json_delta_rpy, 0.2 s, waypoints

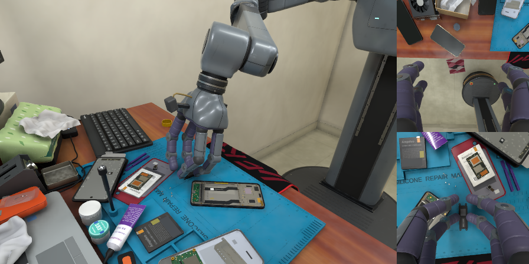R 833 -108 32, 31 -2 -95, -8 -100 0, 13, tips 22 -16 176, 22 16 176, -22 16 176, -22 -16 176. L 691 297 246, 0 0 -100, 0 -100 0, 151, tips 22 88 176, 22 -88 176, -22 -88 176, -22 88 176. Camera 1118 261 382, -57 -66 -49, -77 64 3

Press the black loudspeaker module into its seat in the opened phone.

{"right": {"position": {"x": 0.0, "y": -0.1, "z": 0.3}, "grip": 0.02, "thumb": {"thumb_x": 0.0, "thumb_y": 5.0, "thumb_z": 0.0}, "index": {"index_x": 0.0, "index_y": -5.0, "index_z": 0.0}, "middle": {"middle_x": 0.0, "middle_y": -5.0, "middle_z": 0.0}, "ring": {"ring_x": 0.0, "ring_y": 5.0, "ring_z": 0.0}}, "left": {"position": {"x": 0.0, "y": -0.2, "z": 0.1}}}
